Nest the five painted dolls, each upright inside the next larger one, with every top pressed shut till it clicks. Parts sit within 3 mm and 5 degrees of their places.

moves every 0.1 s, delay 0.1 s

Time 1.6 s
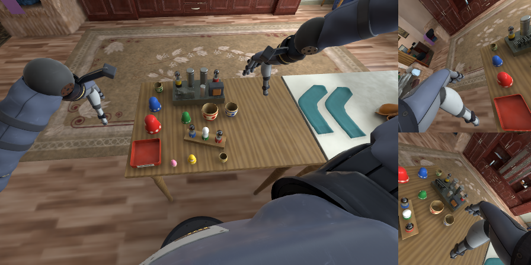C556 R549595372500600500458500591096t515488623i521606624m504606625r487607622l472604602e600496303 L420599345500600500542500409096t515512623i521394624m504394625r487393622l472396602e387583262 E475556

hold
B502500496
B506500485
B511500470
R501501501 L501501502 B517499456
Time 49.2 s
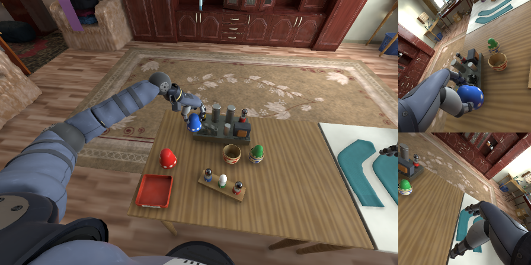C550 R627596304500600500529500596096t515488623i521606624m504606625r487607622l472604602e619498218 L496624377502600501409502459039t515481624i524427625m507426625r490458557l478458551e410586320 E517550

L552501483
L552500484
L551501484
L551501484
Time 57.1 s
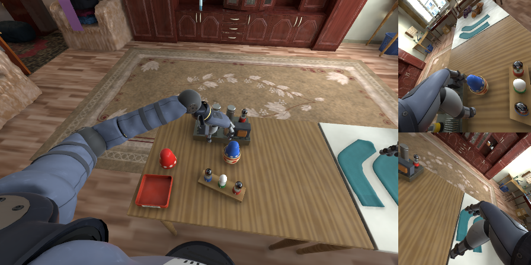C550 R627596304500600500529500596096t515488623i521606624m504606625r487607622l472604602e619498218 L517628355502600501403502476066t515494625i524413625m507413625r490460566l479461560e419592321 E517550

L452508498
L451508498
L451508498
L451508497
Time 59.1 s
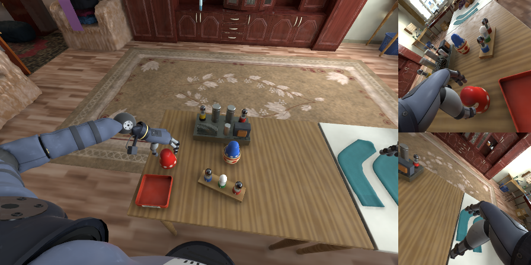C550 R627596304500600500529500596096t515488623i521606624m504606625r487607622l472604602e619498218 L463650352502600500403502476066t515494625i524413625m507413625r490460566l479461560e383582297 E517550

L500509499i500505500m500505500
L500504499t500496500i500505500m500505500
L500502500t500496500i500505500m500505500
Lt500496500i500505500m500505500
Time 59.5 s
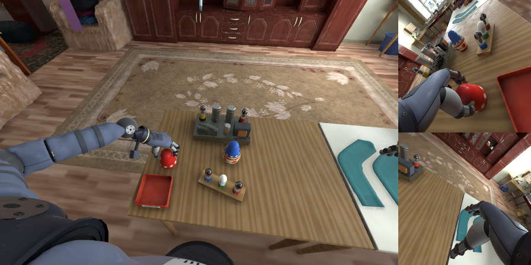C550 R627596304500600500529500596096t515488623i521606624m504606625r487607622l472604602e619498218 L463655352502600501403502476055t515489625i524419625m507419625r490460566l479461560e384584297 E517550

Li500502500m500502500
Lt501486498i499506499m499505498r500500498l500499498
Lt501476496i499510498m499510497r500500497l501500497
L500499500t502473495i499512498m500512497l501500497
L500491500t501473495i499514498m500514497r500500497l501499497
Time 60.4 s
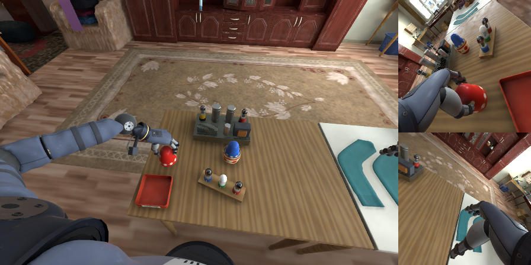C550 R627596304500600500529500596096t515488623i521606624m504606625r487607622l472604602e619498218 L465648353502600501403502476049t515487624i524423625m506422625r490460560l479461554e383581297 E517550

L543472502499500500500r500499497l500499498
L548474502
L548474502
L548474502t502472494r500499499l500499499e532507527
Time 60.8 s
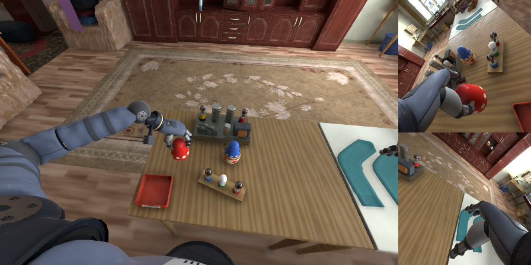C550 R627596304500600500529500596096t515488623i521606624m504606625r487607622l472604602e619498218 L481636353502600500403502476049t515487624i524423625m506422625r490459557l478460552e391585305 E517550

L548474502
L547474503
L548475502r499498499
L550478502
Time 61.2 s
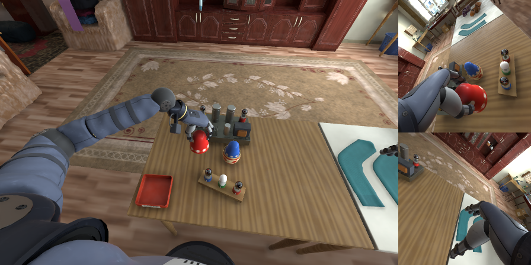C550 R627596304500600500529500596096t515488623i521606624m504606625r487607622l472604602e619498218 L502625355501600500403501476049t515486624i524423625m506422625r490458556l478459551e407588317 E517550

L550483502
L548490502501500500500
L545495502
L538499501
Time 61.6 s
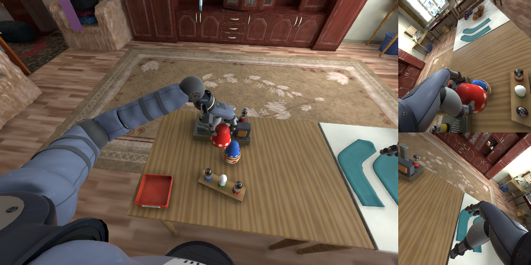C550 R627596304500600500529500596096t515488623i521606624m504606625r487607622l472604602e618498218 L524617356501600500403501476049t515486624i524423625m506422625r489457556l478459551e426588326 E517550

L529500501
L515501501
L504500500
hold
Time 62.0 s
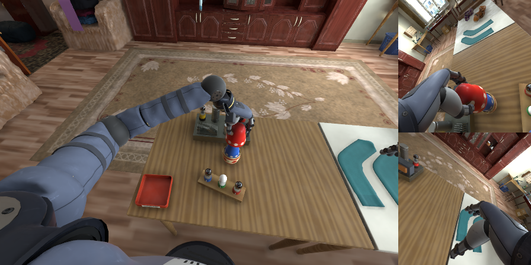C550 R627596304500600500529500596096t515488623i521606624m504606625r487607622l472604602e618498218 L536617356501600500403501476049t515486624i524423625m506422625r489457556l478459551e438588329 E517550

hold
hold
hold
L500508500
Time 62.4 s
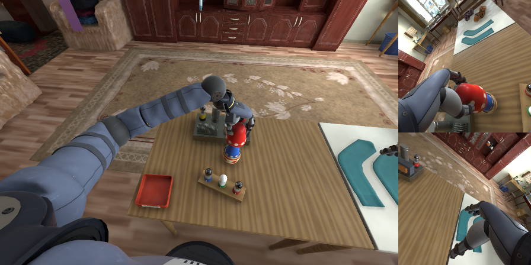C550 R627596304500600500529500596096t515488623i521606624m504606625r487607622l472604602e619498218 L536617356502600500403502476049t515486624i524423625m506422625r489457556l478459551e438588329 E517550

L500518500
L499529499
L500535499
L500533500
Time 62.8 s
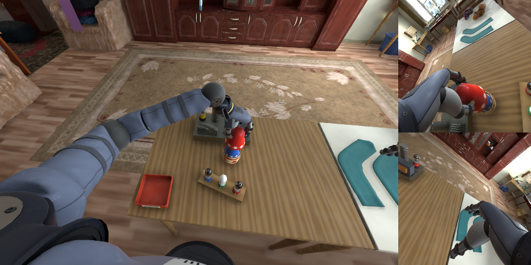C550 R627596304500600500529500596096t515488623i521606624m504606625r487607622l472604602e619498218 L536624356501600500403502476049t515486624i524423625m506422625r489457556l478459551e438591327 E517550

L500527500
L500520499
L500514499
L500509500
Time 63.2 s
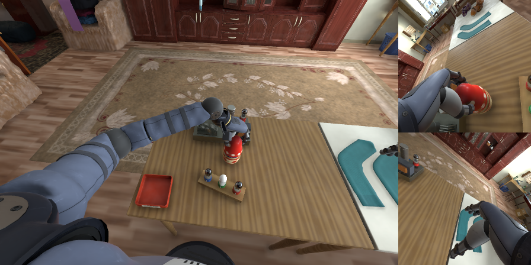C550 R627596304500600500529500596096t515488623i521606624m504606625r487607622l472604602e619498218 L536637356501600500403501476049t515486624i524423625m506422625r489457556l478459551e438596324 E517550

L500507501
L500506500
L499505499
L499507499
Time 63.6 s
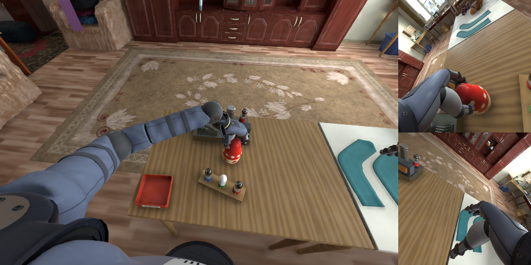C550 R627596304500600500529500596096t515488623i521606624m504606625r487607622l472604602e619498218 L537640356502600501403502476049t515486624i524423625m506422625r489457556l478459551e438597323 E517550

L500508500
hold
hold
L499502500e498497502
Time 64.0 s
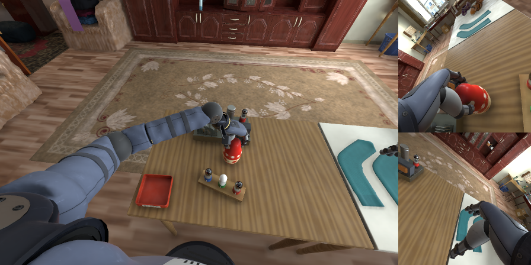C550 R627596304500600500529500596096t515488623i521606624m504606625r487607622l472604602e619498219 L537640357502600501403502476049t515487624i524423625m506422625r489457556l478459551e439598323 E517550

L499496499
L500491500
L500487500
hold
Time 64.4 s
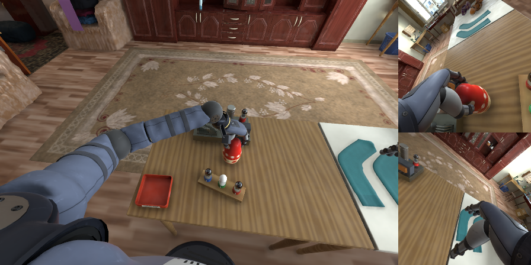C550 R627596304500600500529500596096t515488623i521606624m504606625r487607622l472604602e618498218 L536639356501600500403501476049t515487624i524423625m506422625r489457556l478459551e438596323 E517550

L500496499
hold
L500499500
hold
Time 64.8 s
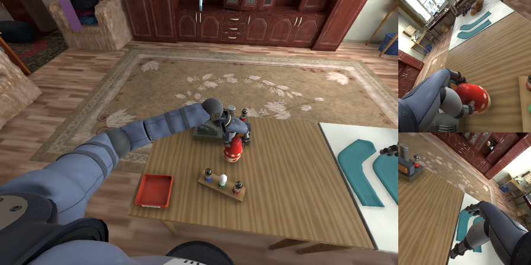C550 R627596304500600500529500596096t515488623i521606624m504606625r487607622l472604602e619498218 L536637356501600501403502476049t515487624i524423625m506422625r489457556l478459551e438595324 E517550

L500500500
L500505500
L500510499
L500509499
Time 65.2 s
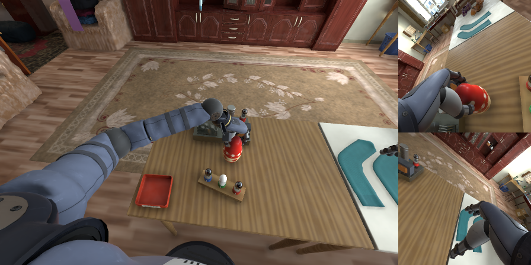C550 R627596304500600500529500596096t515488623i521606624m504606625r487607622l472604602e619498218 L536637356502600501403502476049t515487624i524423625m506422625r489457556l478459551e438596324 E517550

L500505500t502479497i499511498m500509498
Lt501493500i500504500m500503500
Lt500501500i500499500m500499500
L500501500t500502500i500498500m500498500
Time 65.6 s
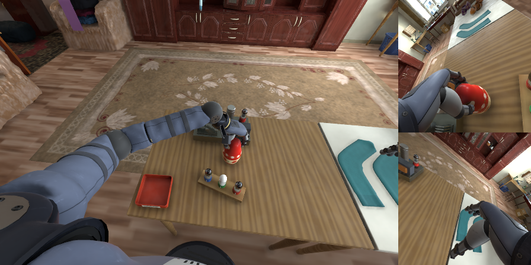C550 R627596304500600500529500596096t515488623i521606624m504606625r487607622l472604602e619498218 L536640356502600500403502476050t515487624i524423625m506422625r489457556l478459551e438597323 E517550

Lt500502500i500496500m500497500
Lt500503500i500496500m500496500
Lt500504500i500494500m500495500r500502504l500501502
Lt500502500i500496500r500501503l501502505
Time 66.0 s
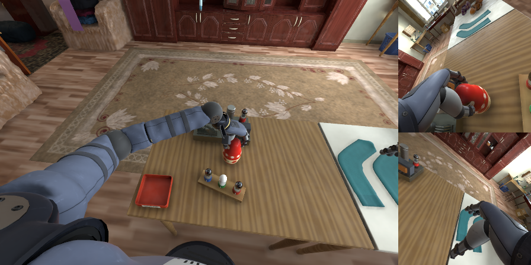C550 R627596304500600500529500596096t515488623i521606624m504606625r487607622l472604602e619498218 L536640356501600500403502476057t515491624i524419626m506418625r489457556l478459551e438597323 E517550

L500497500t500502500i500496500m500496500r500502507l501501504
L500486500t500509500i500490500m500490500r500501504
L499473500r500500504l500500502
L499461500r500500502
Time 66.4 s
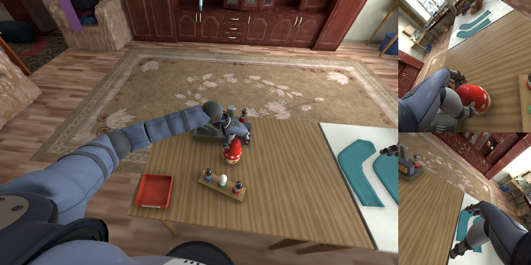C550 R627596304500600500529500596096t515488623i521606624m504606625r487607622l472604602e619498218 L537638356502600501403502476069t514495625i524411626m506411625r490459562l478460556e438596324 E517550

L500454500r500500502l500500502
L500454500r500500502
L500461500t501500500r500500502l501500502
L500469501
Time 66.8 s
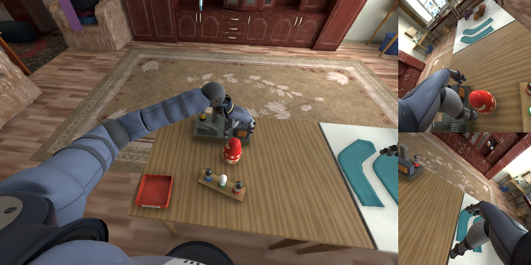C550 R627596304500600500529500596096t515488623i521606624m504606625r487607622l472604602e619498218 L536620356502600501403502476081t514502624i524405626m506406625r490459565l478460558e438589328 E517550

L500477500r500501501
L500488500l500501501
L500496500
hold
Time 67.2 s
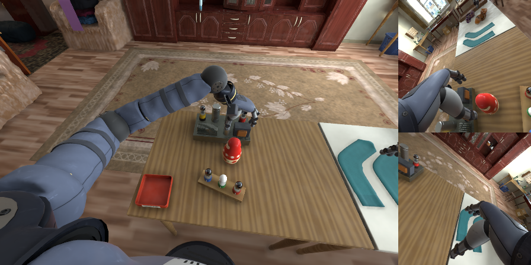C550 R627596304500600500529500596096t515488623i521606624m504606625r487607622l472604602e619498218 L536609356502600501403502476081t515502624i524405626m506406625r490460566l479461559e439585330 E517550

hold
hold
hold
hold
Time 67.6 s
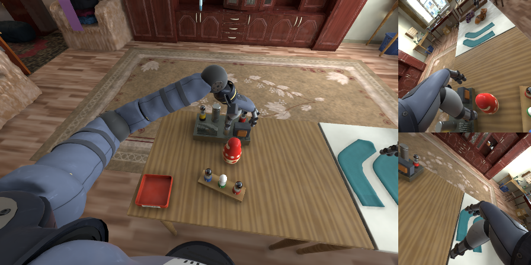C550 R627596304500600500529500596096t515488623i521606624m504606625r487607622l472604602e619498218 L536609356502600501403502476081t515502624i524405626m506406625r490460566l478461560e439585330 E517550

hold
hold
hold
hold
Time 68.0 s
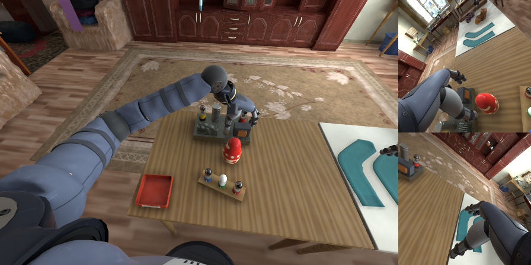C550 R627596304500600500529500596096t515488623i521606624m504606625r487607622l472604602e619498218 L536609356502600501403502476081t515502624i524405626m506406625r490460566l478461560e439585330 E517550

done
